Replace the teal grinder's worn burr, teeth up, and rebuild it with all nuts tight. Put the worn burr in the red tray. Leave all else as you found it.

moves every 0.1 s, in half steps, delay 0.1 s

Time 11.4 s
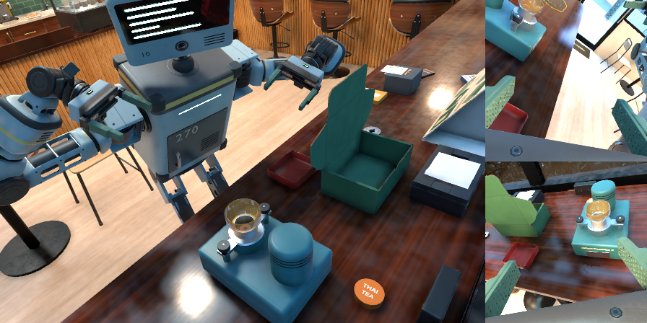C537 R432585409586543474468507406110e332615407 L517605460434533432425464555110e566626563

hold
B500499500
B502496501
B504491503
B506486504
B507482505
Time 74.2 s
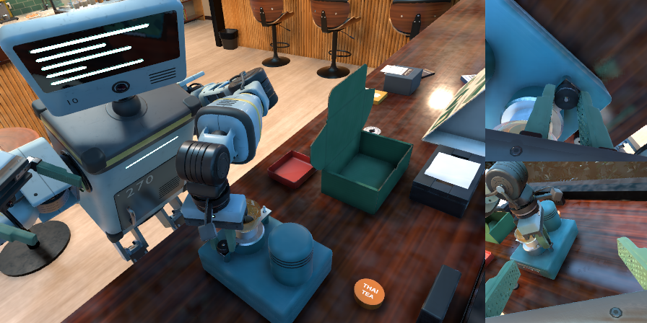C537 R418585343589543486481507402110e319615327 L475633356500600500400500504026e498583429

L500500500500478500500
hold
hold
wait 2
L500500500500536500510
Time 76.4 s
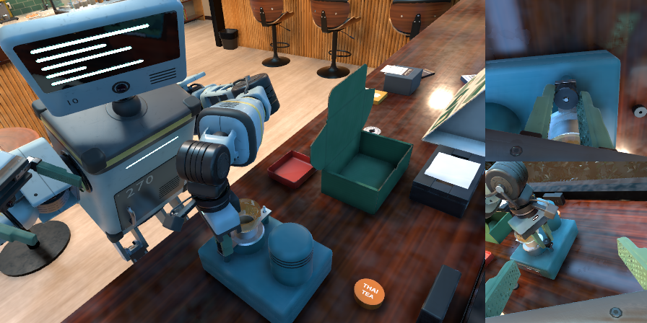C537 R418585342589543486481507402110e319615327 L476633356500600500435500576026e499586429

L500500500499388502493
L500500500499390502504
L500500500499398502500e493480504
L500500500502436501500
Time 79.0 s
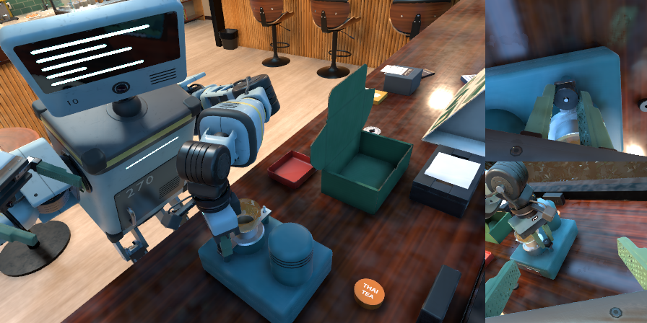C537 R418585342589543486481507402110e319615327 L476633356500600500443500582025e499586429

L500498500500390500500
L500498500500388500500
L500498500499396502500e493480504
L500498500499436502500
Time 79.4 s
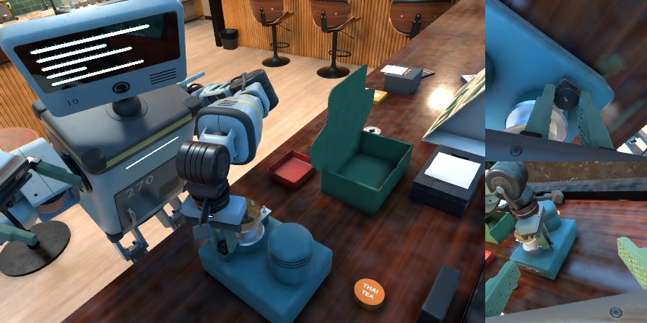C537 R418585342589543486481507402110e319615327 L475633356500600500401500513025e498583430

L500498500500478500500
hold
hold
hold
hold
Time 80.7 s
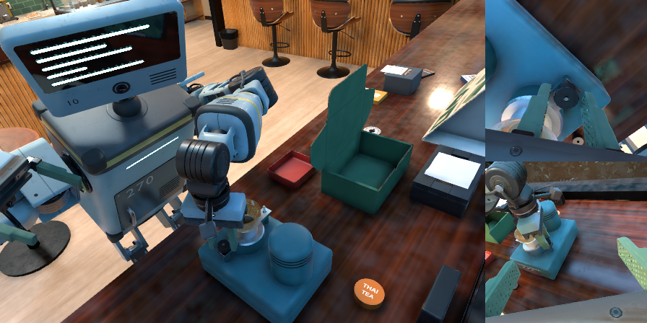C537 R418585343589543485481507402110e319615327 L475633356500600500408500539031e499584429

L500502500500610500500
L500502500501610498500
L500500500501610498500
L500502500500604500500e502506499
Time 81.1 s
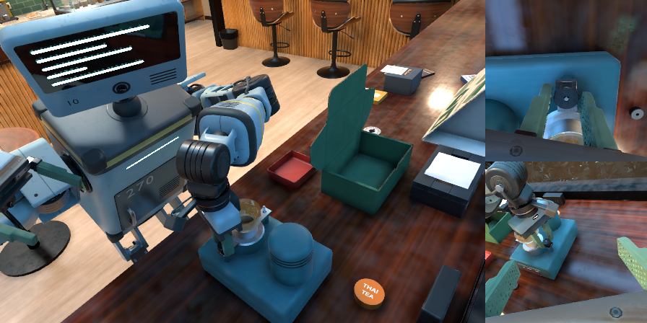C537 R418585343589543486481507402110e319615327 L475633356500600500466500594031e500588428

L500500500500564500500
L500500500500522500500
hold
hold
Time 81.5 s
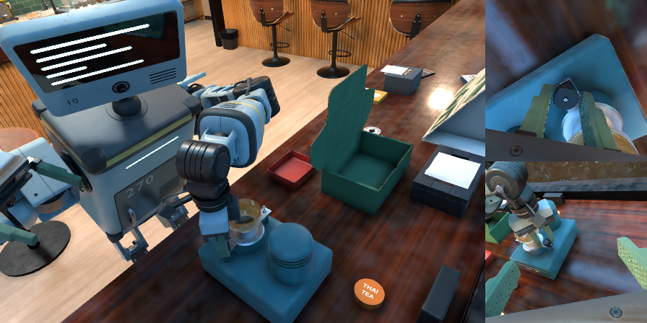C537 R418585342589543486481507402110e319615327 L475633356500600500495500600031e500588428

L500500500500464500489
L500500500500426500500
L499498502500406500500
L499498502500396500500
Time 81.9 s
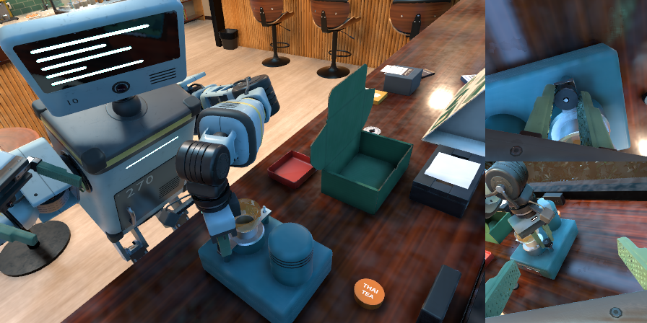C537 R418585342589543486481507402110e319615327 L475633355500600500451500587026e499587429

L500498500500390500493
L500498500499390502504
L500498500499390502500
L500498500499396502500
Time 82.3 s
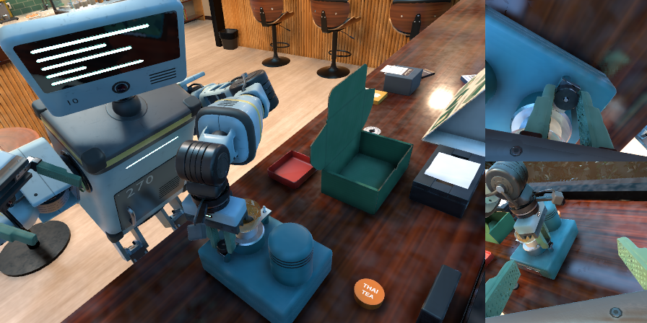C537 R418585342589543486481507402110e319615327 L475633355500600500403500523026e498584429

L500498500500436500500e493484504
L500498500500478500500
hold
hold
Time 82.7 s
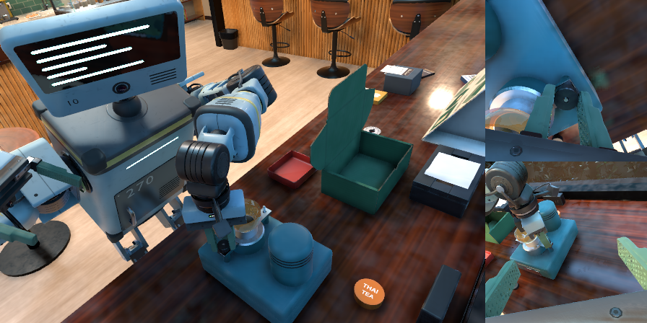C537 R418585342589543485481507402110e319615327 L475633355500600500400500495026e497582430

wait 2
L499498502500536500510
L499498502500572500505
L500500500500594500500
L500502500500606500500
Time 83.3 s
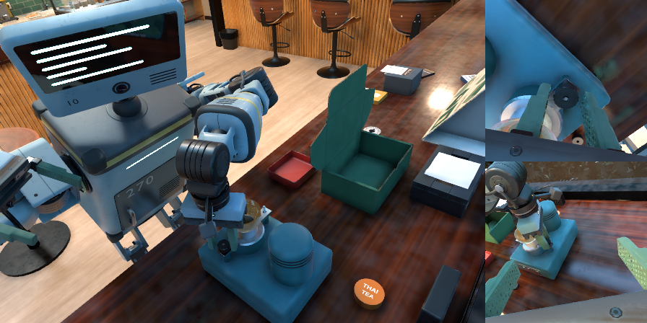C537 R418585343589543486481507402110e319615327 L475633356500600500408500539031e499584429

L500502500501610498500
L500500500501610498500
L500500500500610500500
L500502500500602500500
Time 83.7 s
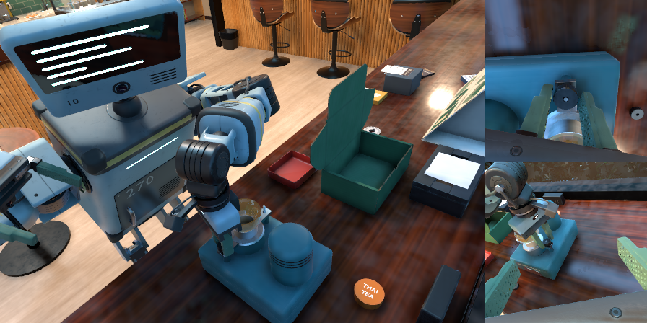C537 R418585342589543486481507402110e319615327 L475633356500600500467500594031e500588428

L500502500501564498500e500502500
L500500500500524500500
hold
hold
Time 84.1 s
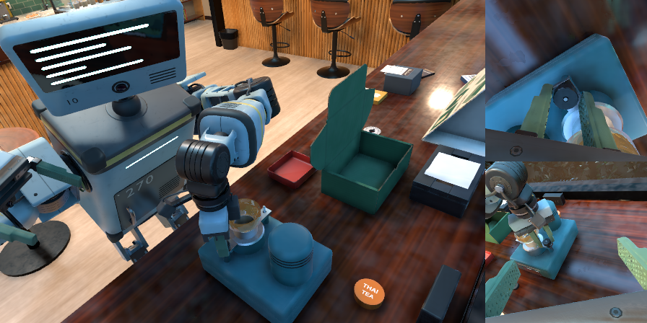C537 R418585342589543486481507402110e319615327 L476633356500600500495500600031e500588428

hold
hold
L498500499
hold
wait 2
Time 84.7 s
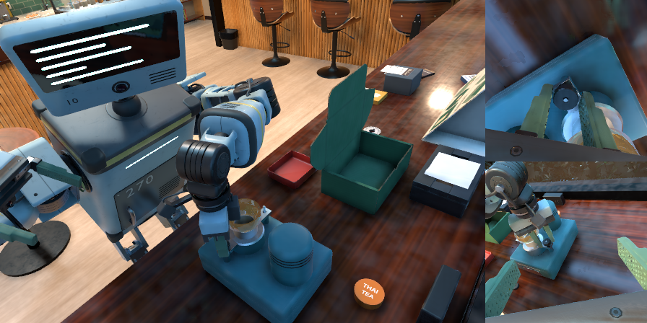C537 R418585342589543486481507402110e319615327 L475633356500600500495500600031e500588428

L500500500500464500489
L500500500500426500500
L500500500500406500500
L499500502502396501500
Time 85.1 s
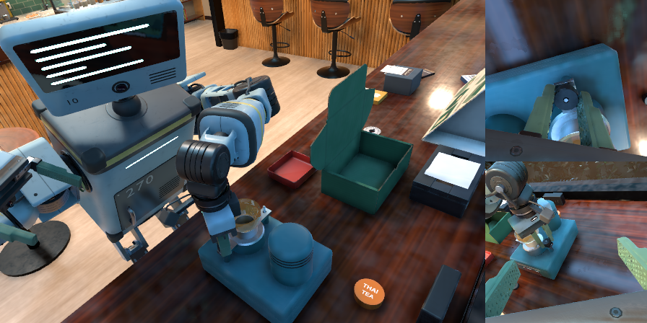C537 R418585342589543486481507402110e319615327 L475633355500600500451500587026e500587429

L499500502502390501500
L499500502500390500493e493480504
L499500502499390502504
L499500502499396502500
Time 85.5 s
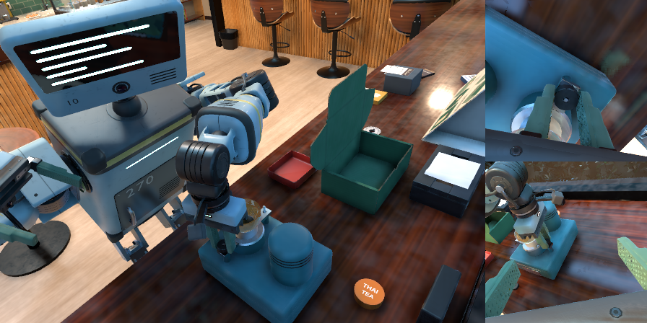C537 R418585342589543486481507402110e319615327 L475633355500600500403500523026e498584429

L499500502500436500500
L499500502502478501500
hold
hold
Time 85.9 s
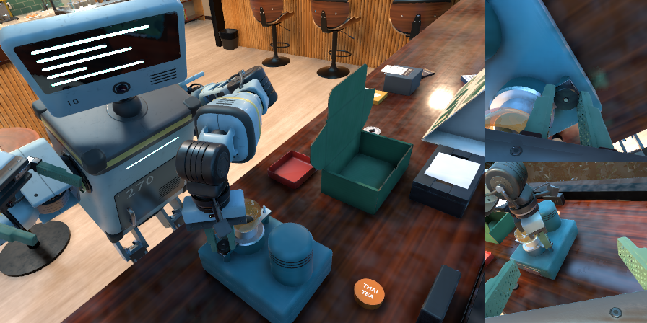C537 R418585342589543486481507402110e319615327 L475633355500600500400500494026e498582430

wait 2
L499500502500536500510
L499500502500574500505
L500500500500596500500
L501500498500606500500
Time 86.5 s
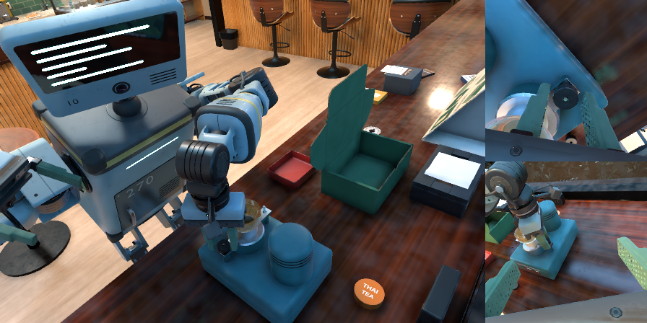C537 R418585343589543486481507402110e319615327 L475633356500600500405500530031e499585429

L500500500500608500500e504512495
L500502500501610498500
L500500500501610498500
L500502500500602500500
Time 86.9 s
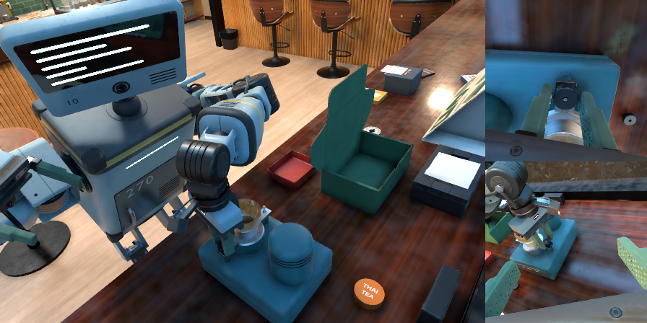C537 R418585343589543486481507402110e319615327 L475633355500600500457500590031e500588428

L500500500500564500500
L500500500500524500500
hold
hold
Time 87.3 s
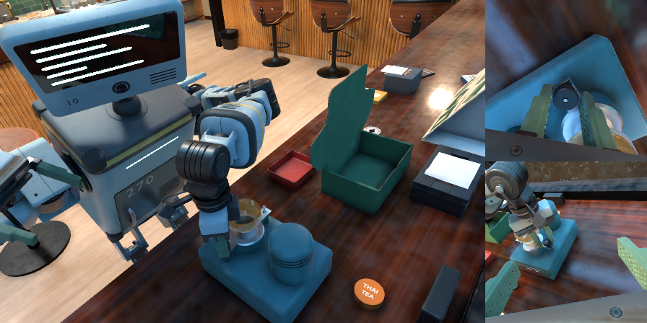C537 R418585343589543486481507402110e319615327 L475633356500600500495500600031e500589428

L500500500500462500489
L500500500500426500500
L500500500500406500500e494482505
L500500500500394500500
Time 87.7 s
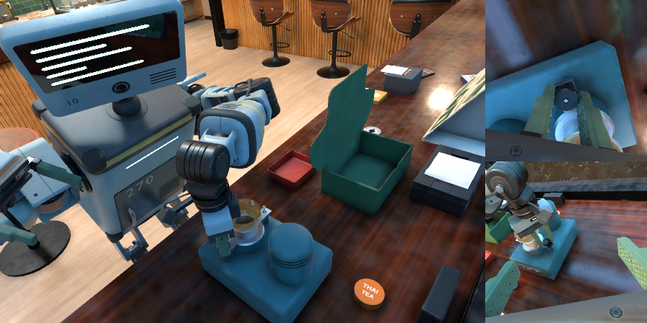C537 R418585342589543486481507402110e319615327 L475633355500600500460500592026e499587428

L499500502500390500494
L499500502499390502500
L499500502499390502500
L499500502502398501500
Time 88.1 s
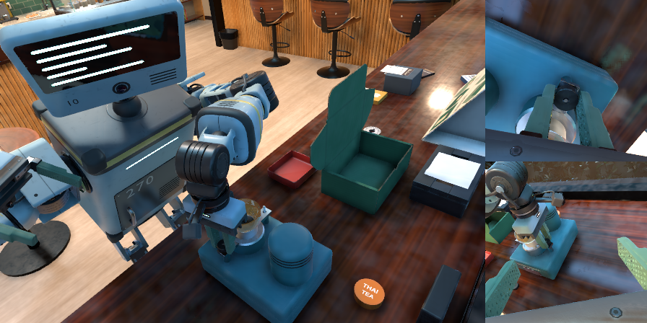C537 R418585342589543486481507402110e319615327 L475633355500600499406500533026e499584429

L499500502502436501500
hold
L499500502500496500500
hold
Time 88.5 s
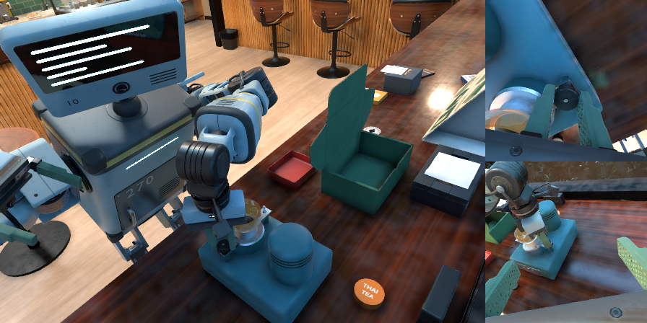C537 R418585342589543486481507402110e319615327 L475633355500600500400500495025e498583429

hold
L499500502500536500510
L499500502500574500506e502504499
L500500500500596500500
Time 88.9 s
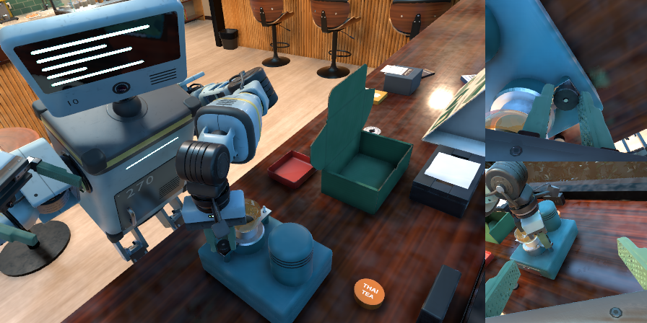C537 R418585342589543486481507402110e319615327 L475633356500600500401500513035e498584429

L501498498500606500500
L501500498501610498500
L500500500501610498500
L499500502500610500500
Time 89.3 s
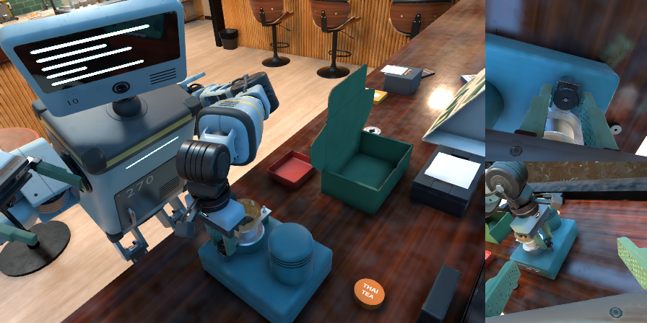C537 R418585342589543486481507402110e319615327 L475633355500600500439500580031e499587428

L502502501500602500500
L502502501500564500500
L500500500
hold
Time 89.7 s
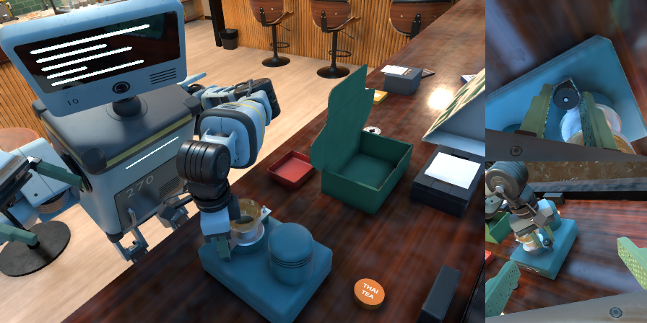C537 R418585342589543486481507402110e319615327 L475633356500600500494500600031e500589428

L498500499500500500500
hold
L500500500500494500489
L500500500500464500500
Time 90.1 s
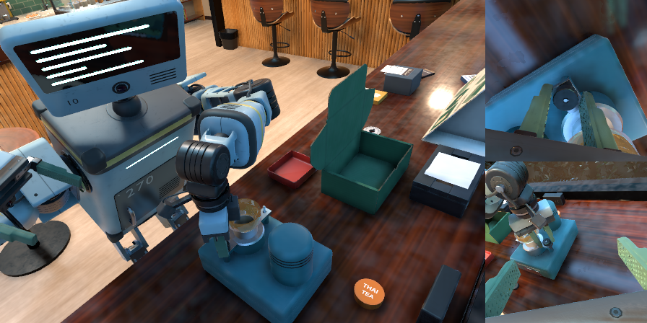C537 R418585342589543486481507402110e319615327 L475633355500600500493500600026e500589428

L500500500500430500500
L500500500500406500500e496482507
L500500500500396500494
L500500500500392500500
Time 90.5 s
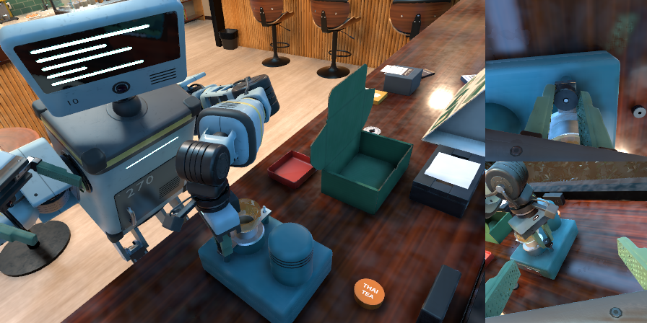C537 R418585342589543486481507402110e319615327 L475633355500600500435500576025e499586429

L500500500500390500500
L500500500499388502500
L500500500499396502500
L499500502500436500500
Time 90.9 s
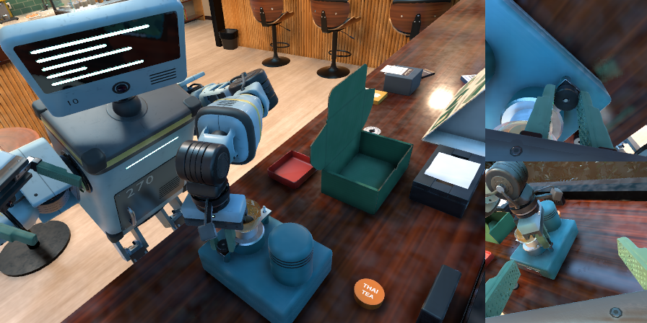C537 R418585343589543486481507402110e319615327 L475633355500600500400500504025e498583429

L499500502502478501500
hold
hold
L499500502500536500510
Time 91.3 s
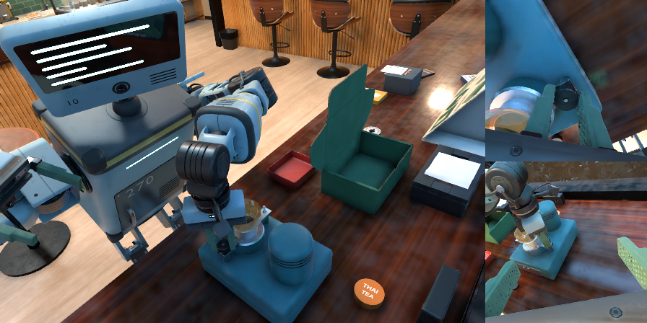C537 R418585342589543486481507402110e319615327 L475633355500600500400500494025e498583429

L500500500500574500506
L500500500500596500500e503508497
L500500500500604500500
L500500500500608500500
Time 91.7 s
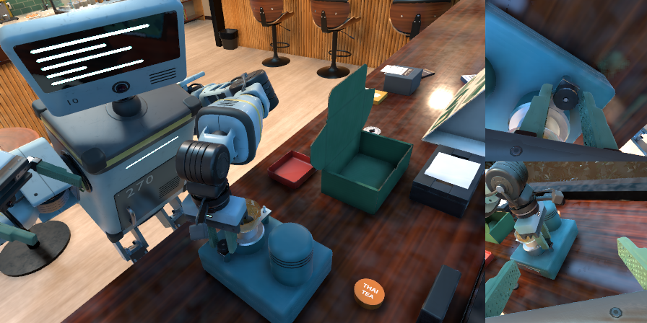C537 R418585342589543485481507402110e319615327 L475633356500600500418500557031e499585429

L502502501500610500500
L500498500500610500500
L500500500501604498500
L500500500501564498500
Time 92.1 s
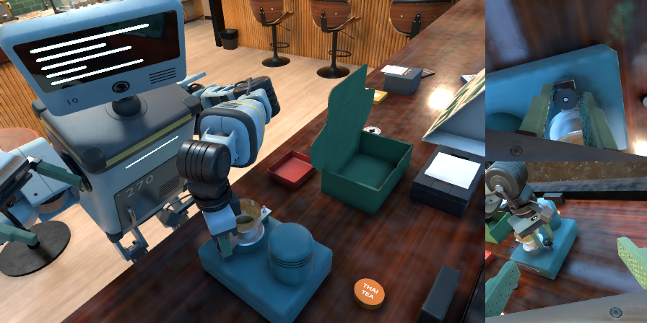C537 R418585343589543486481507402110e319615327 L475633356500600500485500599031e500588428

L500500500500522500500
L500500500
hold
L500500500500500500500
hold
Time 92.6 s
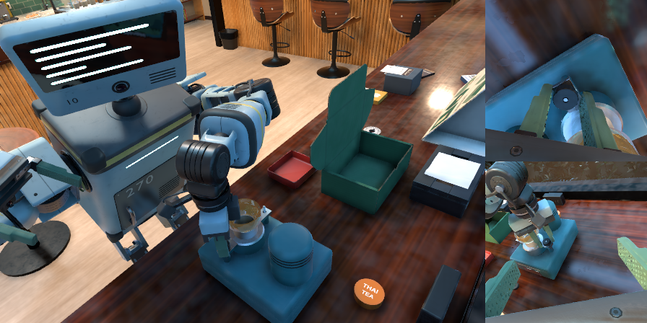C537 R418585342589543486481507402110e319615327 L475633356500600500495500600031e500589428

L500500500500480500489
L500500500500446500500
L500500500500418500500
L500500500500400500500e494480506
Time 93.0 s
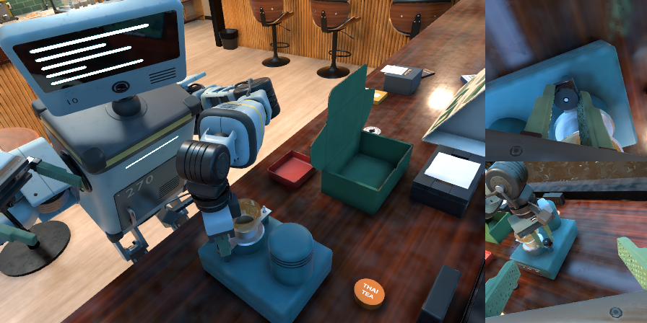C537 R418585342589543486481507402110e319615327 L475633355500600500460500592026e500588428

L500500500499392502500
L500500500499390502494
L500500500500390500500
L500500500502390501500
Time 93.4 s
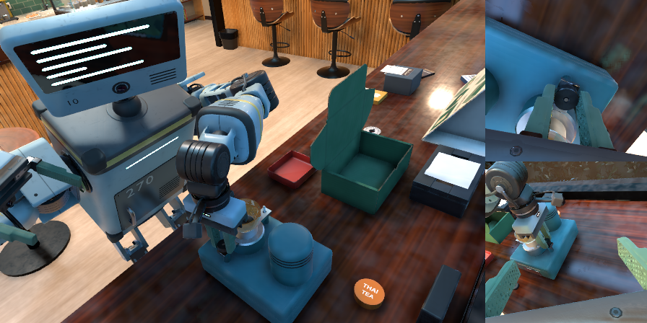C537 R418585342589543485481507402110e319615327 L475633356500600500406500533025e498584429

L500500500499414502500
L500500500500458500500
hold
hold
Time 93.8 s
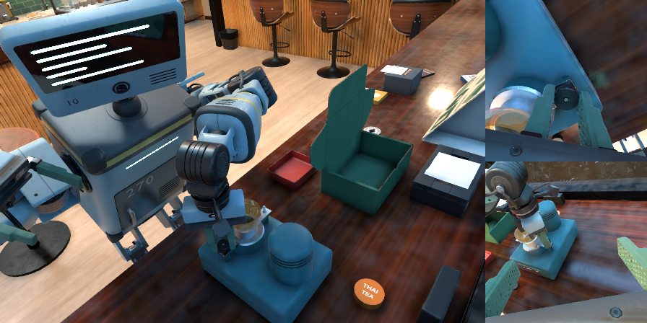C537 R418585343589543486481507402110e319615327 L475633356500600500400500494025e498583429

L500500500500536500510
L500500500500574500506
L500500500500594500500
L501500498500604500500
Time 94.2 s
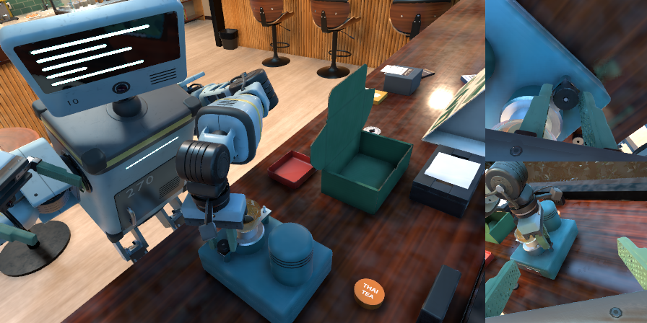C537 R418585342589543486481507402110e319615327 L475633356500600500408500539031e499585429

L500500500500610500500e503510497
L500500500501610498500
L500500500501610498500
L500502500500604500500
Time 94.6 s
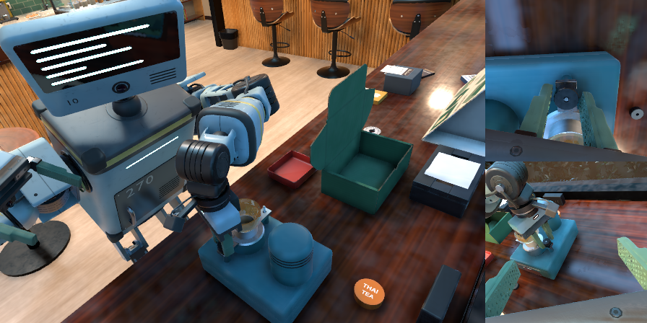C537 R418585343589543486481507402110e319615327 L475633356500600500466500594031e499588428

L500500500500564500500
L500500500500522500500
hold
hold
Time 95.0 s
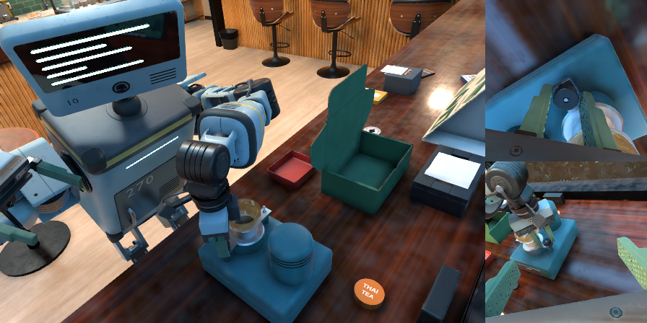C537 R418585343589543486481507402110e319615327 L475633355500600500495500600031e500589428

L500500500500464500489
L500500500500426500500
L500500500500404500500
L500498500499396502500
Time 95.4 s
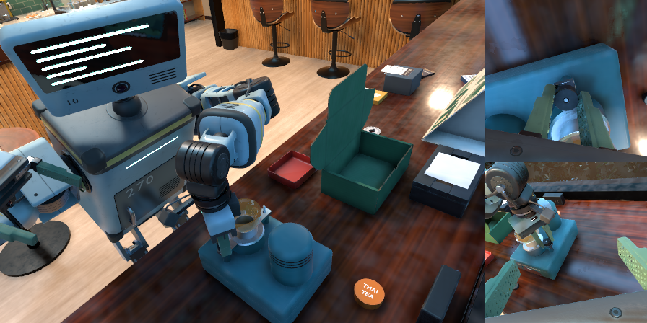C537 R418585343589543486481507402110e319615327 L475633355500600500451500587026e499588428

L500498500499392502493e495482503
L500498500500390500504
L500498500500388500500
L500498500500396500500
